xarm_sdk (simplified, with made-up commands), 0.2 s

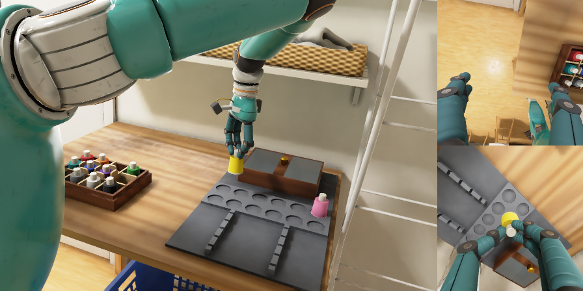R 500 -341 148, 2 2 -100, 76 65 3, 7, tips 0 -14 145, 12 10 146, -12 10 146. L 441 327 210, 0 0 -100, 0 -100 0, 126, tips 0 75 145, 12 -74 147, -12 -74 147. Base. Camera -318 -494 498, 90 22 -38, 27 -96 8
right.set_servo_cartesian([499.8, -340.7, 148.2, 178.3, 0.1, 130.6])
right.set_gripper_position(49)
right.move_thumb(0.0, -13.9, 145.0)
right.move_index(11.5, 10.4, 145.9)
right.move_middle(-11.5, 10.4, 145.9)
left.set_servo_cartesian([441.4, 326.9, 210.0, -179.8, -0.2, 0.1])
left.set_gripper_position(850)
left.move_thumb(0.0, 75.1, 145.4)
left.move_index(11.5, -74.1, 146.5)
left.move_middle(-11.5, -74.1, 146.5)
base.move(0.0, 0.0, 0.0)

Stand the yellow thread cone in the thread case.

right.set_servo_cartesian([496.1, -286.1, 147.1, 178.3, -0.2, 130.6])
right.set_gripper_position(0)
right.move_thumb(0.0, -6.1, 141.4)
right.move_index(11.5, 5.0, 144.0)
right.move_middle(-11.5, 5.0, 144.0)
left.set_servo_cartesian([441.5, 327.0, 209.6, -179.8, -0.1, 0.1])
base.move(0.0, 0.1, 0.0)
